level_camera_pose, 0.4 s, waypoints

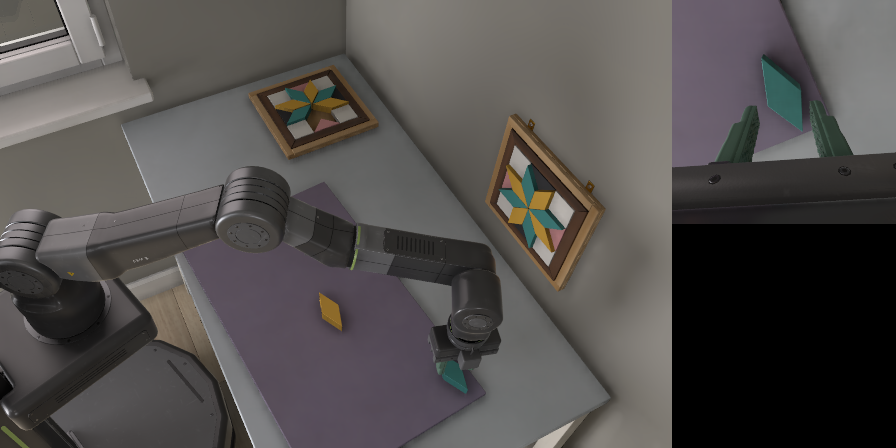R 214 1106 514, 0 100 0, 99 0 16, 46. Base. Camera 1169, 0 80 60, 100 0 0
R554776379500600500599500516046 B500500500

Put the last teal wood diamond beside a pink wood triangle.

R553783379500600500599500516046
